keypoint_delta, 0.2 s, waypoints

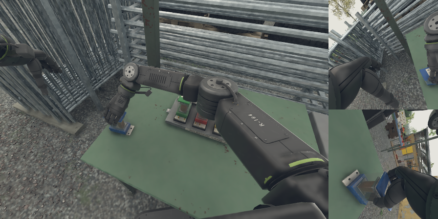R -197 467 348, -45 88 12, -26 0 -97, 45, tips 12 12 105, 17 69 105, 3 70 105, -10 70 102, -23 68 92. L -330 258 327, 0 100 0, 12 0 -99, 81, tips 13 10 103, 18 -89 104, 3 -90 105, -11 -90 102, -24 -88 86. Base. Camera 555, 0 77 64, 100 0 0

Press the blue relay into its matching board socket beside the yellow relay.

R500464499498500486505500515t503534489i499480496m500490498r501495499l499496500 L500500499 B500500500
